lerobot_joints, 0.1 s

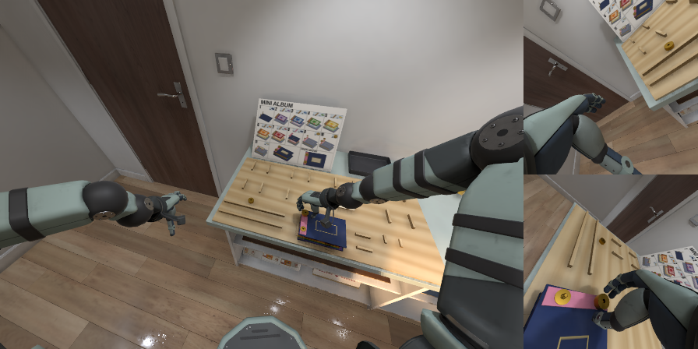R joints 140 20 0 120 -14 5 -52, 477 -188 71, -1 0 -100, 80 60 -1, 33, tips 12 16 105, 20 62 105, 5 62 105, -8 34 55. L joints 136 54 43 131 56 19 -21, 457 246 117, -1 1 -100, -100 -1 1, 81, tips 13 25 94, 18 -104 95, 4 -105 96, -11 -105 93. Torso joints 679. Base. Camera 135 -5 615, 71 -4 -71, -6 -100 0
{"right_j1.pos": 139.5, "right_j2.pos": 20.2, "right_j3.pos": 0.2, "right_j4.pos": 119.8, "right_j5.pos": -13.5, "right_j6.pos": 5.0, "right_j7.pos": -52.0, "right_grip.pos": 41, "right_thumb_x.pos": 12.2, "right_thumb_y.pos": 16.0, "right_thumb_z.pos": 104.9, "right_index_x.pos": 20.5, "right_index_y.pos": 61.5, "right_index_z.pos": 104.8, "right_middle_x.pos": 5.5, "right_middle_y.pos": 62.3, "right_middle_z.pos": 105.3, "right_ring_x.pos": -8.3, "right_ring_y.pos": 33.9, "right_ring_z.pos": 55.3, "left_j1.pos": 136.4, "left_j2.pos": 53.8, "left_j3.pos": 43.2, "left_j4.pos": 130.6, "left_j5.pos": 55.8, "left_j6.pos": 19.3, "left_j7.pos": -21.4, "left_grip.pos": 100, "left_thumb_x.pos": 13.1, "left_thumb_y.pos": 25.5, "left_thumb_z.pos": 93.8, "left_index_x.pos": 18.0, "left_index_y.pos": -103.7, "left_index_z.pos": 95.0, "left_middle_x.pos": 3.7, "left_middle_y.pos": -105.0, "left_middle_z.pos": 95.7, "left_ring_x.pos": -10.9, "left_ring_y.pos": -105.0, "left_ring_z.pos": 92.5, "t1.pos": 679.5, "forward.pos": 0.0, "left.pos": 0.0, "turn_left.pos": 0.0}

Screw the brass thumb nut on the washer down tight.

{"right_j1.pos": 135.2, "right_j2.pos": 22.2, "right_j3.pos": -1.7, "right_j4.pos": 108.8, "right_j5.pos": -23.6, "right_j6.pos": -17.2, "right_j7.pos": -73.6, "right_grip.pos": 42, "right_thumb_x.pos": 12.1, "right_thumb_y.pos": 16.0, "right_thumb_z.pos": 104.9, "right_index_x.pos": 20.5, "right_index_y.pos": 61.6, "right_index_z.pos": 104.8, "right_middle_x.pos": 5.5, "right_middle_y.pos": 62.4, "right_middle_z.pos": 105.3, "right_ring_x.pos": -8.3, "right_ring_y.pos": 33.8, "right_ring_z.pos": 54.9, "left_j1.pos": 136.4, "left_j2.pos": 53.8, "left_j3.pos": 43.2, "left_j4.pos": 130.5, "left_j5.pos": 55.8, "left_j6.pos": 19.3, "left_j7.pos": -21.5, "left_grip.pos": 100, "left_thumb_x.pos": 13.0, "left_thumb_y.pos": 26.0, "left_thumb_z.pos": 93.7, "left_index_x.pos": 17.9, "left_index_y.pos": -103.0, "left_index_z.pos": 94.7, "left_middle_x.pos": 3.7, "left_middle_y.pos": -105.0, "left_middle_z.pos": 95.7, "left_ring_x.pos": -10.8, "left_ring_y.pos": -104.2, "left_ring_z.pos": 93.2, "t1.pos": 679.4, "forward.pos": 0.0, "left.pos": -0.1, "turn_left.pos": 0.0}
